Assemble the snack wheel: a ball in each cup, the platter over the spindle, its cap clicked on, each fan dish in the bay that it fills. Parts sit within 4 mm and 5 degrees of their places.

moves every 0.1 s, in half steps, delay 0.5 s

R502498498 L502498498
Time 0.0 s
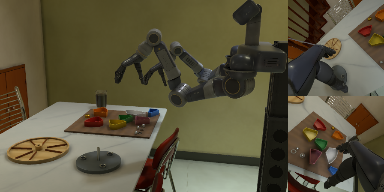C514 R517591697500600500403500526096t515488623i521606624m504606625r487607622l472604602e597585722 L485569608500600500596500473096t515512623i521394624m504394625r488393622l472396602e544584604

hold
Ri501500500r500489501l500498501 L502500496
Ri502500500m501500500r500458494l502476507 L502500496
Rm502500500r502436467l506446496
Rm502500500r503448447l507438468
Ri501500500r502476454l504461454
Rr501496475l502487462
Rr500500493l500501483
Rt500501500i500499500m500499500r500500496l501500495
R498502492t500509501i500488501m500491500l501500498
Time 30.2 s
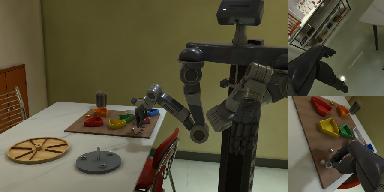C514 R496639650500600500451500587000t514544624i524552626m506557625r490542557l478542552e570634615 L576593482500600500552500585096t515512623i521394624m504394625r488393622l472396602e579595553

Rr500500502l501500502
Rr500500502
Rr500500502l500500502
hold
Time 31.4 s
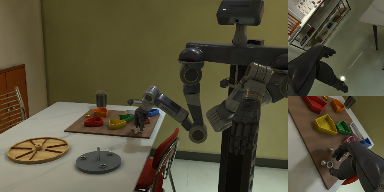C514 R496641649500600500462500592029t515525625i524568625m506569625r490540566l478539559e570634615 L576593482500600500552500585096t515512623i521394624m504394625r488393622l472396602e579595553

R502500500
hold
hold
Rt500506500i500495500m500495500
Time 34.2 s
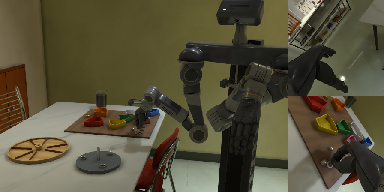C514 R496640649500600499462501592000t514547623i524553625m507558624r490540559l479539554e568635615 L576593482500600500552500585096t515512623i521394624m504394625r488393622l472396602e579595553

R504496504500502500500t501497501i499500500m500503501r499501501l500501500
R504492510500506500500t501490501i500506500m500506501r500499504l500500503
R504490522500512502500t501483501i500513500m500509501r500498508l501498507
R505494536500520502500t500481500i500515500m500509500r500499505l500498504
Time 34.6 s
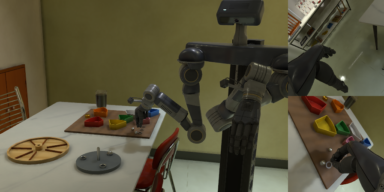C514 R496639649500600499462501592000t514547623i524553625m506557624r491541557l479540552e567635615 L576593482500600500552500585096t515512623i521394624m504394625r488393622l472396602e579595553

R507500544500524500500t500487500
R507504544502524500500r500500502l500500502
R507508538502522500500
R506510526500516500500r500500502
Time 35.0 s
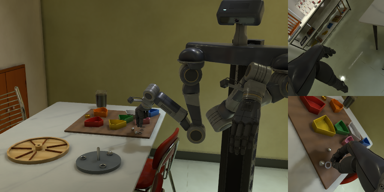C514 R496638651500600499465500594003t515541624i524556625m506562625r490541559l478541553e565635615 L576593482500600500552500585096t515512623i521394624m504394625r488393622l472396602e579595553

R506508514500508500500r500500502l501500502
R504504506
R502500502
hold
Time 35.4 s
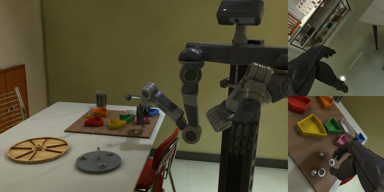C514 R497638660500600500482500598029t515525624i524569625m506569625r490541564l478539557e560635615 L576593482500600500552500585096t515512623i521394624m504394625r488393622l472396602e579595553

hold
R502504496
R504512494
R504520496
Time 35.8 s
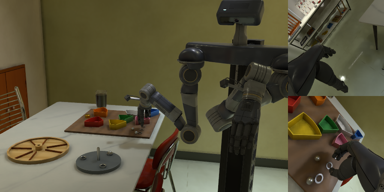C514 R498640663500600500487500599029t515525624i524569625m506569625r490540566l479539560e560635615 L576593482500600500552500585096t515512623i521394624m504394625r488393622l472396602e579595553

R502526500
R502524502
R502516502
R502506500
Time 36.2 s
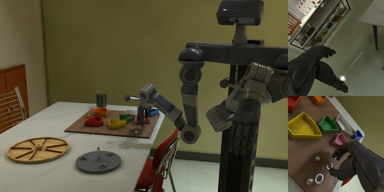C514 R497641662500600500487500599029t515525624i524569625m506569625r490540566l479539560e561635615 L576593482500600500552500585096t515512623i521394624m504394625r488393622l472396602e579595553

hold
hold
hold
Rt500504500i500495500m500496500
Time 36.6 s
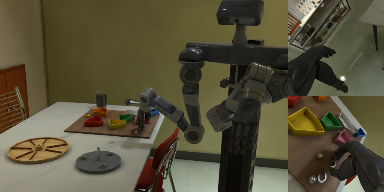C514 R498646662500600500487500599029t515525624i524569625m506569625r490540566l479539560e565635614 L576593482500600500552500585096t515512623i521394624m504394625r488393622l472396602e579595553

hold
Rt500504500i500494500m500496500
Rt500504500i500494500m500496500
Ri500494500m500496500
